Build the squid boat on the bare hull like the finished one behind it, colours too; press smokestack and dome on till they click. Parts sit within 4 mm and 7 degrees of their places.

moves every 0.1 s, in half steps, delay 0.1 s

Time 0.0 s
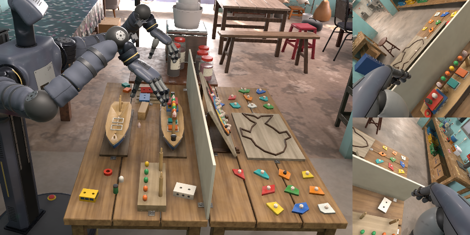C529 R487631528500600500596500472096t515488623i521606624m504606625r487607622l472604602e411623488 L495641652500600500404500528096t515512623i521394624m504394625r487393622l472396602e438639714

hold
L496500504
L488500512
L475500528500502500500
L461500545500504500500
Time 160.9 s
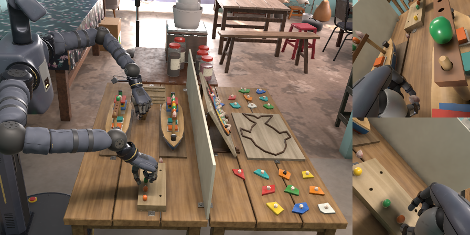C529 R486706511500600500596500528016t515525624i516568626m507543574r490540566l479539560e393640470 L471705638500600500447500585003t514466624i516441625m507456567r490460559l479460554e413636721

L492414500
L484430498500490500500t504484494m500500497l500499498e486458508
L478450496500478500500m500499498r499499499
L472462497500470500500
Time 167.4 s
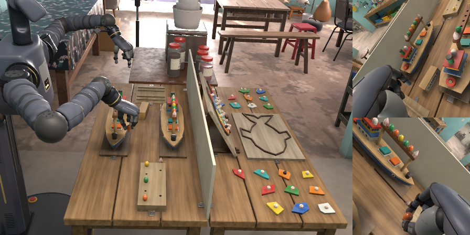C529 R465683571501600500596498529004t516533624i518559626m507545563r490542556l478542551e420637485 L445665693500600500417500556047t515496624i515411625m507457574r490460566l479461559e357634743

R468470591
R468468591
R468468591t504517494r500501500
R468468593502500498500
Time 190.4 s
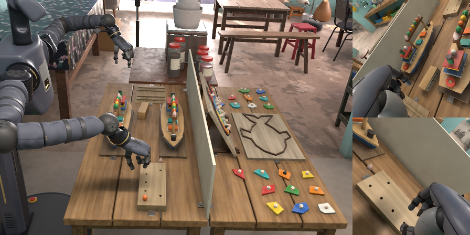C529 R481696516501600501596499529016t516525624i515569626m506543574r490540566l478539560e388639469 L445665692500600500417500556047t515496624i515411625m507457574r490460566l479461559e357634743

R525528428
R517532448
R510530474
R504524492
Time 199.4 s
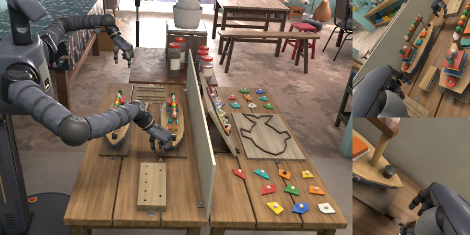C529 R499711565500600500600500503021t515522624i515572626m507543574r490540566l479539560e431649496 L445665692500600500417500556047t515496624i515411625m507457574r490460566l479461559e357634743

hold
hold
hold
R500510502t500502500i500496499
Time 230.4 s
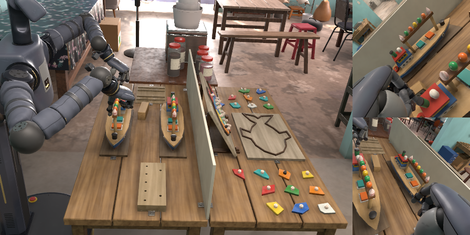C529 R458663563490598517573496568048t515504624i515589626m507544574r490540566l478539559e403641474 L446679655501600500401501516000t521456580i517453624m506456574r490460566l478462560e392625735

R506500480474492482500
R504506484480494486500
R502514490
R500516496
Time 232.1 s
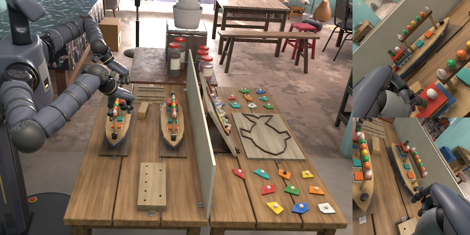C529 R459665558500600500569500572048t515504624i515589626m507544574r490540566l478539559e404641475 L447682654502600500401502516000t521457580i518457623m506456574r490460566l478462560e392627735

R502500502 Li499493502
Li499492503
hold
L496514502i498491503
L498506502i499493502
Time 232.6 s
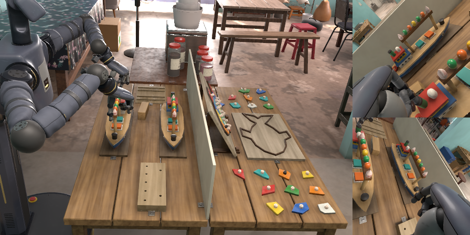C529 R459665558500600500569500572048t515504624i515589626m507544574r490540566l478539559e404641475 L446682655502600499401502516000t521456580i518455624m506456574r490460566l478462560e392627735

L500494494502500504500i498492502
L500486482i499493502
L501488466i499497501
L501498458i500501500
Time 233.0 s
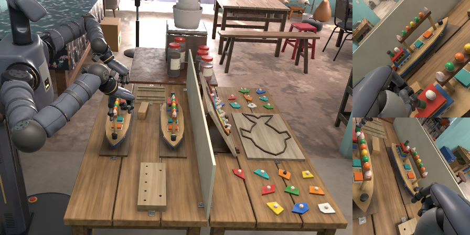C529 R459665558500600500569500572048t515504624i515589626m507544574r490540566l478539559e404641475 L446681652500600500401500516000t521456580i516448626m506456574r490460566l478462560e395626733

L499514472i501504499
L500524490i501504499
L500524498
L500516500
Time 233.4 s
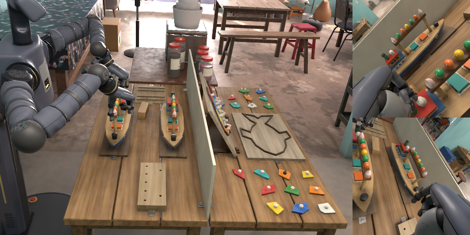C529 R459665558500600500569500572048t515504624i515589626m507544574r490540566l478539559e404641475 L447684647500600500401500516000t521456580i517451625m506456574r490460566l478462560e402626729

L498514500
L498514500e500498500
L498520500e504502496
L498522502
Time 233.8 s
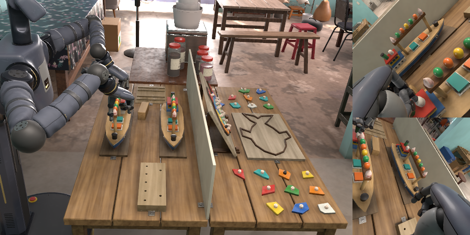C529 R459665558500600500569500572048t515504624i515589626m507544574r490540566l478539559e404641475 L447685647501600500401501516000t521456580i518453624m506456574r490460566l478462560e402626729

L496520504
hold
L494520502i499498501
hold
L494518502i499497501
L498500502
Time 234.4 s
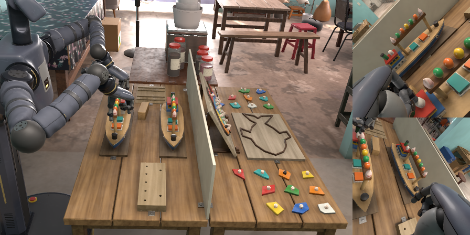C529 R459665558500600500569500572048t515504624i515589626m507544574r490540566l478539559e404641475 L447686647502600500401502516000t521456580i517454624m506456574r490460566l478462560e402627729

L500478502
L502456504i499498501
L500444512i500501500
L497448538500510500500
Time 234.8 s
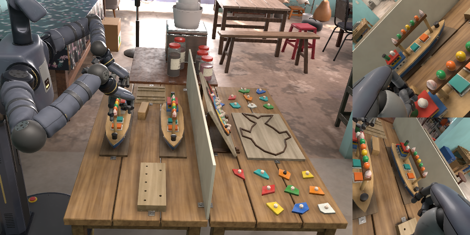C529 R459665558500600500569500572048t515504624i515589626m507544574r490540566l478539559e404641475 L447681647500600500401500516000t521456580i517451625m506456574r490460566l478462560e401624729

L495456566500520500500
L496464584500524500500
L496470592500524500500
L496472592500526500500
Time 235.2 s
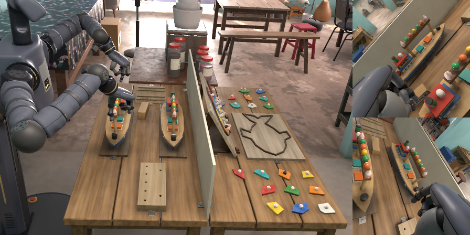C529 R459665558500600500569500572048t515504624i515589626m507544574r490540566l478539559e404641475 L447671660500600500404500527000t521456580i517452624m506456574r490460566l478462560e384625738

L496472590500526500500
L496472590500526500500
L494476586502524500500
L495484572502520500500
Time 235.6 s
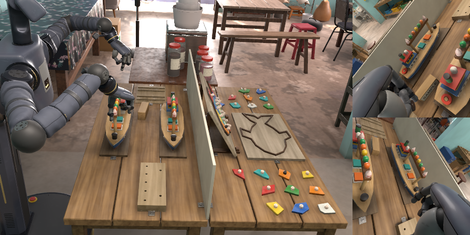C529 R459665558500600500569500572048t515504624i515589626m507544574r490540566l478539559e404641475 L445664682500600500412500547000t521456580i517452624m506456574r490460566l478462560e361632743

L497494554500516500500
L499508530500510500500
L500516512
hold
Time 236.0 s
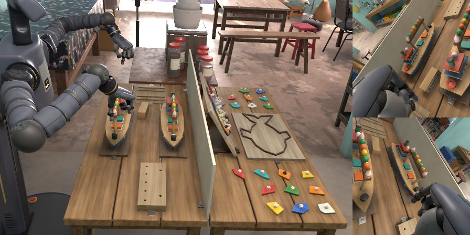C529 R459665558500600500569500572048t515504624i515589626m507544574r490540566l478539559e404641475 L445664692501600500417501556000t521456580i517452624m506456574r490460566l478462560e357634744

L500504500
hold
hold
hold
Lt500499508i499491503m500500504
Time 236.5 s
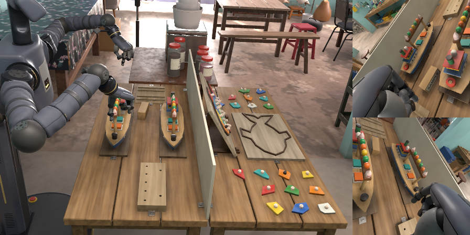C529 R459665558500600500569500572048t515504624i515589626m507544574r490540566l478539559e404641475 L445665693500600500417500555000t521456580i517452624m506456574r490460566l478462560e357634744

Lt498508529i499472504m499498520r500501513l501501505
Lt496533542i500460503m498477541r499492537l500499527
Lt495551533i504455498m498445544r497455553l497475546
Lt497545514i504468495m499448528r498438539l493439537
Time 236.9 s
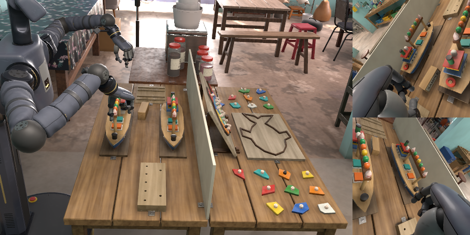C529 R459665558500600500569500572048t515504624i515589626m507544574r490540566l478539559e404641475 L445665693500600500417500555028t518474618i516418629m505445608r489458594l479464578e357634744

Lt498527500i504483496l494438514
Lm500483500r500473500l498464497
Lt500504499r500488499l500488495
Lr500494499l500494497
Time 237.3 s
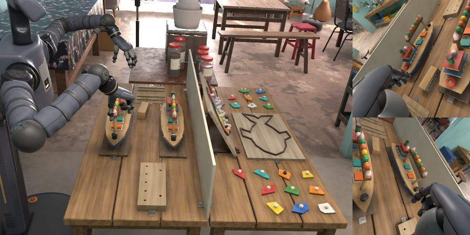C529 R459665558500600500569500572048t515504624i515589626m507544574r490540566l478539559e404641475 L445665693500600500417500555096t515511623i521394624m504395626r487395622l472400605e357634744

hold
Ll500498499
hold
hold
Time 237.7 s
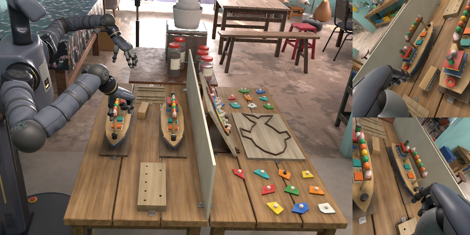C529 R459665558500600500569500572048t515504624i515589626m507544574r490540566l478539559e404641475 L445665693500600500417500555096t515512623i521394624m504394626r488393622l472396602e357634744

hold
hold
hold
hold
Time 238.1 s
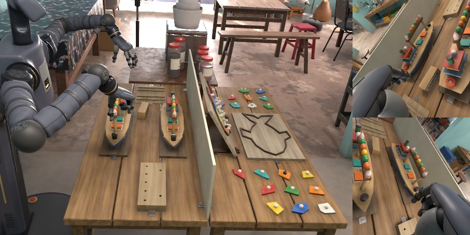C529 R459665558500600500569500572048t515504624i515589626m507544574r490540566l478539559e404641475 L445665693500600500417500555096t515512623i521394624m504394626r488393622l472396602e357634744

done
